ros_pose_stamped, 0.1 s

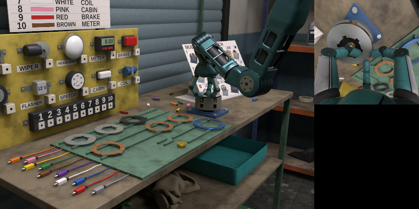R 449 -163 75, 0 -4 -100, -22 97 -4, 24, tips 0 -23 136, 16 9 136, -17 10 136. Base. Camera -205 1055 414, 57 -78 -26, -80 -60 1
pose: {position: {x: 0.4490, y: -0.1627, z: 0.0753}, orientation: {x: 0.113, y: -0.993, z: 0.021, w: 0.000}}
gripper: {position: 0.0243}
thumb: {thumb_x: 0.0000, thumb_y: -0.0234, thumb_z: 0.1362}
index: {index_x: 0.0162, index_y: 0.0094, index_z: 0.1362}
middle: {middle_x: -0.0167, middle_y: 0.0096, middle_z: 0.1359}
base: {forward: 0.0000, left: 0.0000, turn_left: 0.000}

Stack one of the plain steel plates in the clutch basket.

pose: {position: {x: 0.4491, y: -0.1631, z: 0.0744}, orientation: {x: 0.113, y: -0.993, z: 0.020, w: 0.000}}
gripper: {position: 0.0302}
thumb: {thumb_x: 0.0000, thumb_y: -0.0261, thumb_z: 0.1364}
index: {index_x: 0.0192, index_y: 0.0114, index_z: 0.1362}
middle: {middle_x: -0.0197, middle_y: 0.0116, middle_z: 0.1359}
